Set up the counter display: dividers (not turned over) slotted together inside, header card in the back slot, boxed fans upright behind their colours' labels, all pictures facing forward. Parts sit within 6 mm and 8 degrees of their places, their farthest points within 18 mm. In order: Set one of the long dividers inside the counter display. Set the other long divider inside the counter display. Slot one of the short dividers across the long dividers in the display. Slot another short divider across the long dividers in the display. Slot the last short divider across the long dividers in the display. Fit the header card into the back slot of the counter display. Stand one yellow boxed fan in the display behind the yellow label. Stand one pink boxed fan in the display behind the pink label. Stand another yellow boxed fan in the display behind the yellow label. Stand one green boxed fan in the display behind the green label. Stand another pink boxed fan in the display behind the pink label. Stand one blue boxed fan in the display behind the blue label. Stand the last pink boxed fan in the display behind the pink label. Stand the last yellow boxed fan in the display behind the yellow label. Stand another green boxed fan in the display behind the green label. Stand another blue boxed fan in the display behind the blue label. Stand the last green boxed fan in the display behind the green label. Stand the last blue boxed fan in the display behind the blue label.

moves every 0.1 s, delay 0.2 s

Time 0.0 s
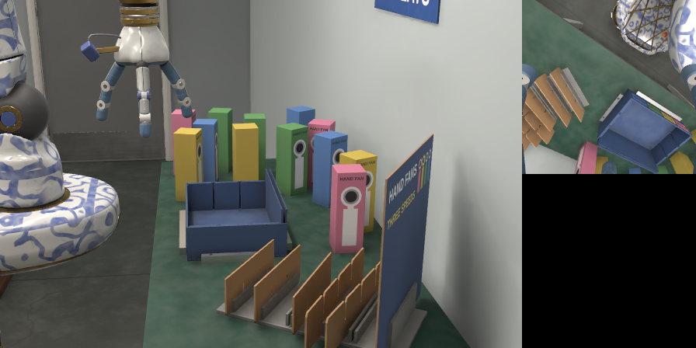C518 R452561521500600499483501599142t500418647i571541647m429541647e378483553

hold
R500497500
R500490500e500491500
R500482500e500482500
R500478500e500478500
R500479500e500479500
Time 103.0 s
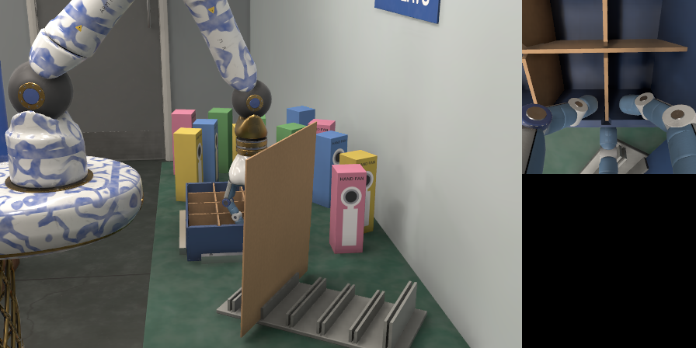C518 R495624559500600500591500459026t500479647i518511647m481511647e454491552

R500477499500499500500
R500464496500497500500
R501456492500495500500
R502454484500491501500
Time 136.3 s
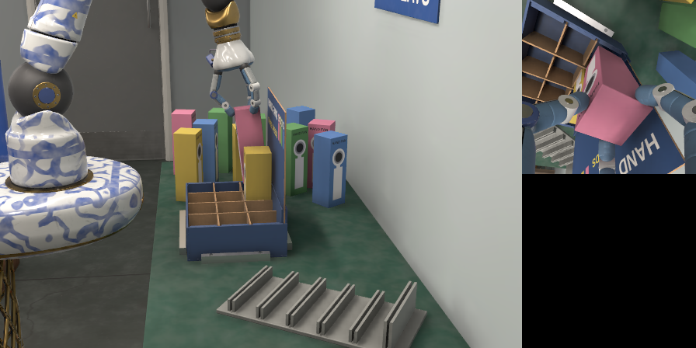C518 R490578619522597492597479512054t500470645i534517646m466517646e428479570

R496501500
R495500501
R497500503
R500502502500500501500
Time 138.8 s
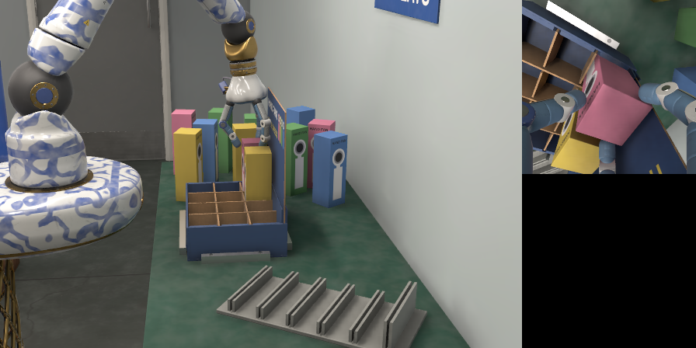C518 R495596618511599497599489511064t500465646i538520646m462520647e441485573

R499480500500501500500t500489500i507505500m489508499
R491474505501509501500t500488500i508505500m490506500
R482475512502517501500m496502500
R476482517503523501500m501499500
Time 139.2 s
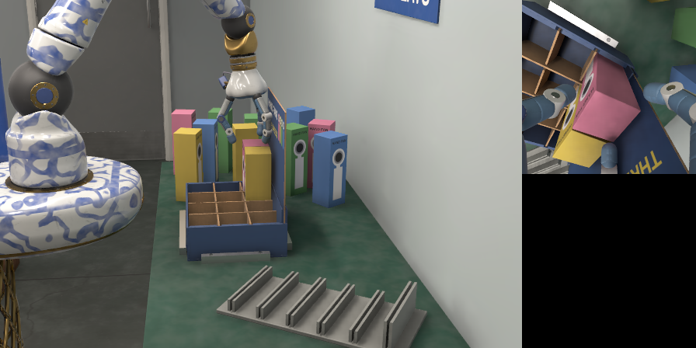C518 R495592618512599497599489510081t500453646i541524647m455526646e439484572

R473491519503527502500m503498500
R471498520503529502500
R470501521503530502500
R470502521503530502500
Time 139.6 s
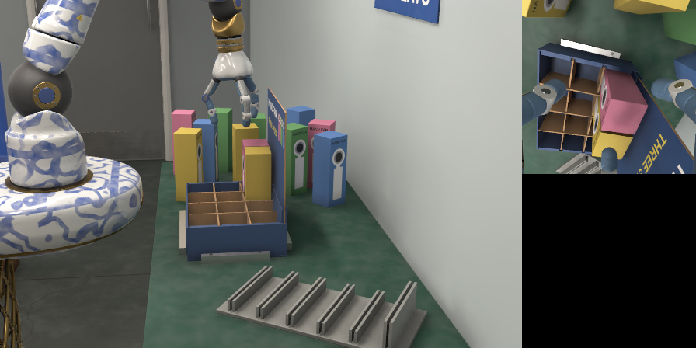C518 R485584624509600497597491478093t500446646i547527646m452528646e432481573

R471502520503529502500
R471503520503529502500
R471504520502530502500
R471506520502529503500
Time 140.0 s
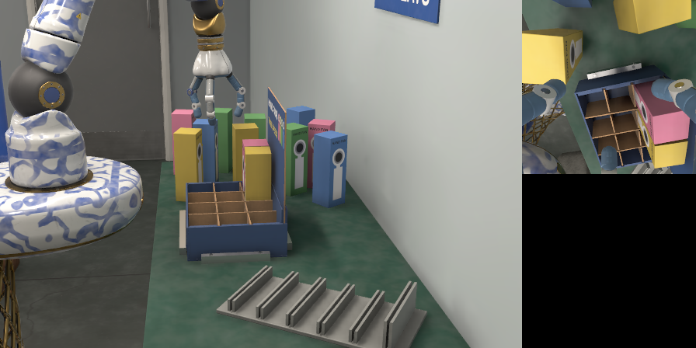C518 R472585634505600498578495438092t500446646i547527646m453527646e428480577

R473509519502527503500
R479513515501521502500
R486517510501514501500
R493512504501507501500
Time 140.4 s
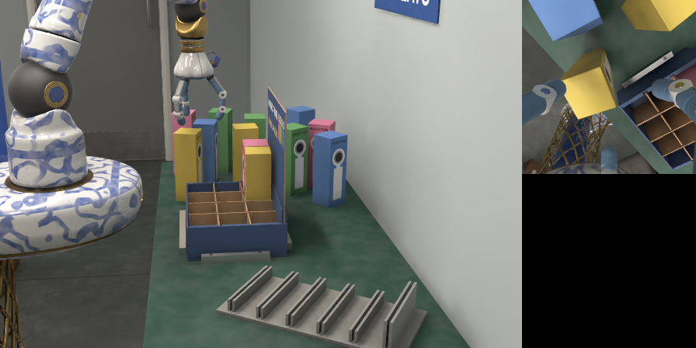C518 R459588642501600500545499411092t500446646i547527646m453527646e425481582

R498504501
R500500500500500500500
hold
Rt500502500i498499500m502498500
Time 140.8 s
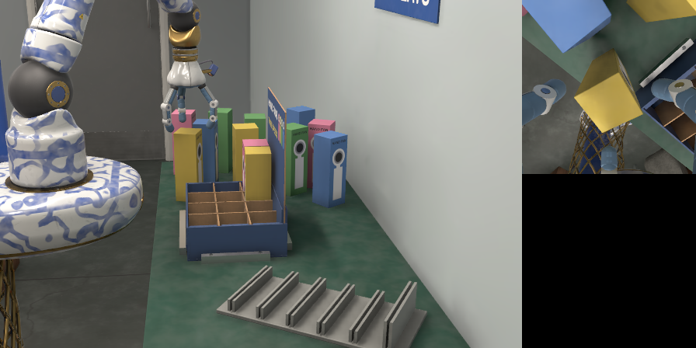C518 R455593645499600500533501406092t500446646i547527646m453527646e425482585

R500503499t500508500i493496500m507496500
R500507499t500512500i489494500m511494500
R500509500t500512500i489494500m511494500e506503502
R500509500t500512500i489494500m510494500
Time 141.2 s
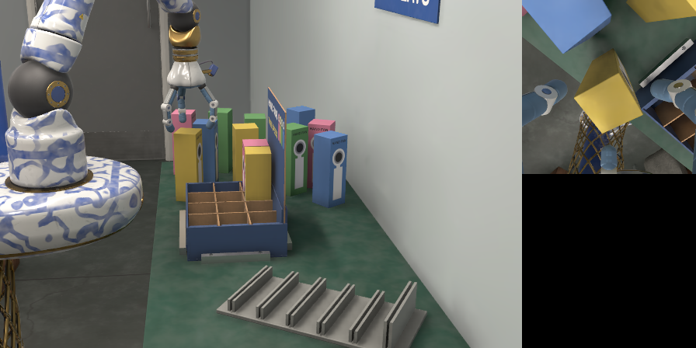C518 R455593645500600500533500406087t500449646i545525646m455526646e425483586

R501508499t500512500i490494500m510494500
R500506500t500499500i490494500m499500500
Rt500501500i496498500m501499500
Rt500505499i497499499m506495499
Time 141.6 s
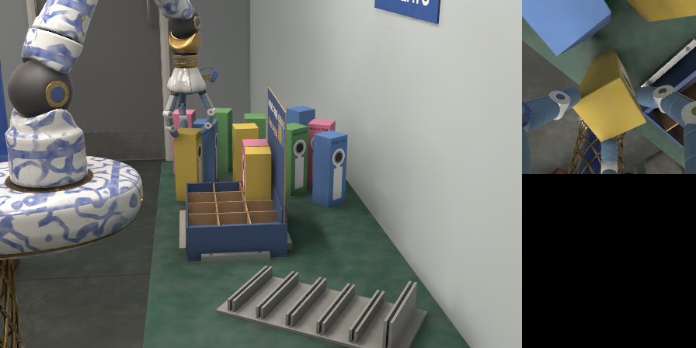C518 R455596645499600500533500406061t500461647i532518647m465521646e427484587

Rt500510498i495498498m511492498
Rt500511497i492496497m513491497
hold
R500492498500498499500m512490497
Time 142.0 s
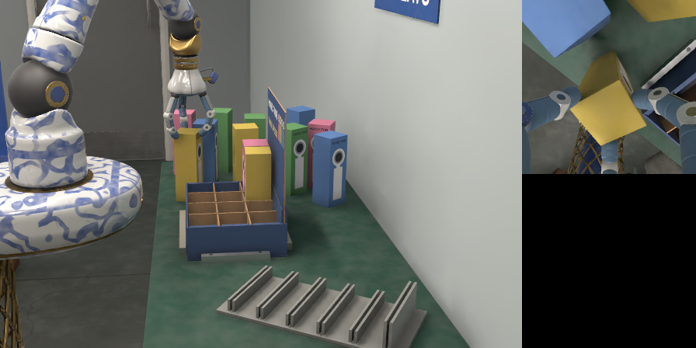C518 R455597645500600500533500406059t500461647i529517646m465521646e427484587

R500482497500496499500m511490497
R502473494501487500500
R504469490501477500500
R505472487501471499500
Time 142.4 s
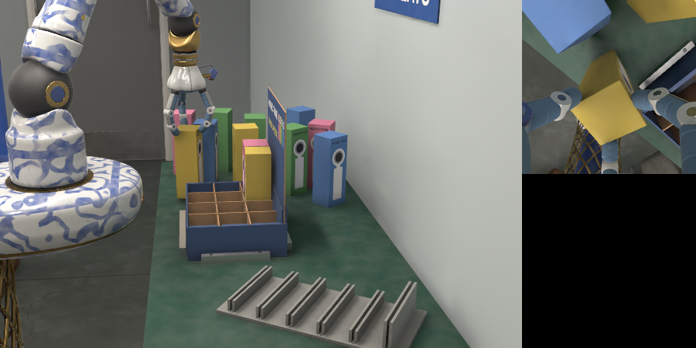C518 R456594644500600500536500407058t500462646i528516646m466521646e426483585

R505477486500469499500
R506481485500469499500
R506484485500469499500
R506486485500468498500
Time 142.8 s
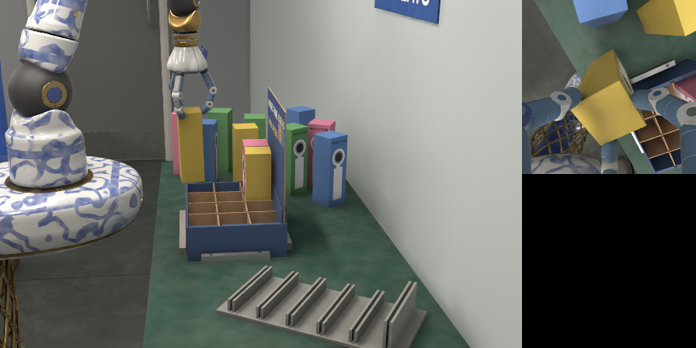C518 R457582639501600502569501428058t500462646i528517646m465521646e422478576

R505487485500468498500
R506489483500469499500m510489497
R506491483500469499500
R506493482500469498500
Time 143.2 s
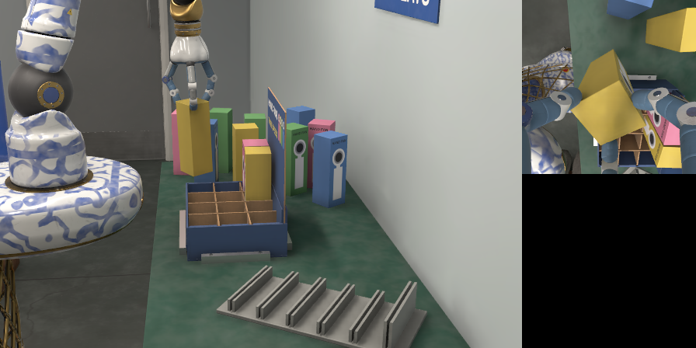C518 R460576633503600504595499468058t500462646i528517646m465521646e419476570

R506494482500468497500
R506495481500468498500
R506496481499469498500
R506497481499469497500i494496498
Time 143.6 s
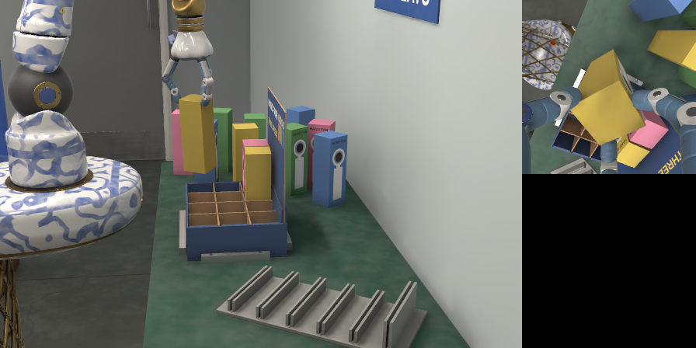C518 R463573625504600506599495514058t500462646i528517646m465520646e415474564

R506497481499468497500
R506497481499468497500
R506497481499469497500
R506498480499469497500
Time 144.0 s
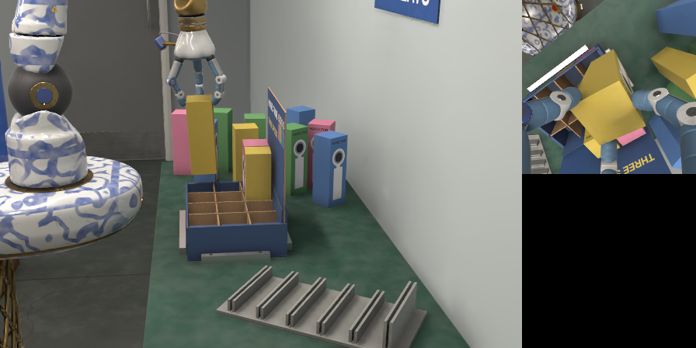C518 R465572617505600507581492558058t500462646i528516646m465520646e411473561

R506498480498468497500
R506499480498468497500
R506499481499469497500i495496499
R506499481499469496500
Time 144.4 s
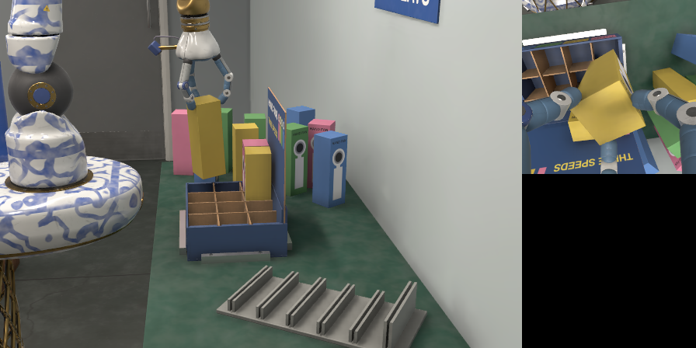C518 R468571608506599508545490589058t500462646i528516646m465520646e407472558

R506500480498468496500
R507500481498468496500
R509501482498469496500
R509503484498469496500
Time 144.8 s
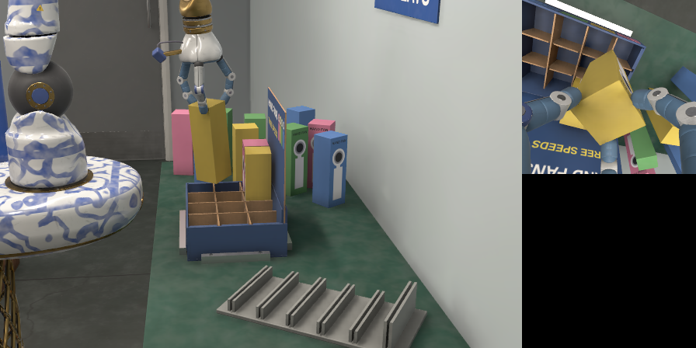C518 R471571600507599509499491600058t500462646i528516646m465520646e404472556

R510505485499470495500
R509509488499476496500
R507513492499484497500
R504509497499491498500
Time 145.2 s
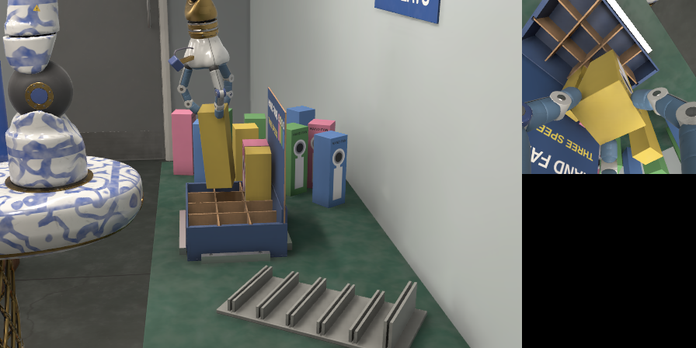C518 R475572593509599511454494589058t500462646i528516646m465520646e404472555

R501503499
hold
hold
R503500503
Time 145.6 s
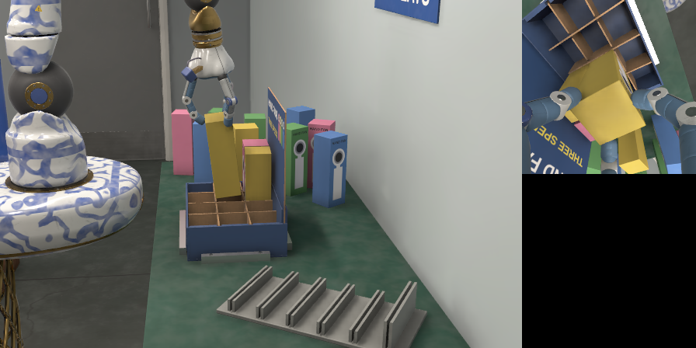C518 R477576591509599512441496580058t500462646i528516646m465520646e407472556

R505502506501500501500
R505503505
R503503502
R501503501i496496498m511489496
